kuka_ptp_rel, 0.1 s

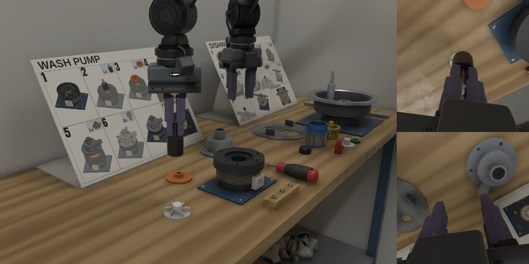R joints 104 21 -126 82 -61 17 -6, 561 -172 152, 0 0 -100, 39 92 0, 46. L joints 101 32 -116 102 -68 5 113, 480 175 154, 0 0 -100, -72 -69 0, 9. Torso joints 584. Base. Camera -4 689 374, 61 -73 -31, -77 -64 0

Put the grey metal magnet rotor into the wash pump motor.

L: PTP_REL {A1 -0.57, A2 -2.39, A3 1.39, A4 0.81, A5 -0.72, A6 -0.42, A7 3.27}
L: GRIP(0.0)
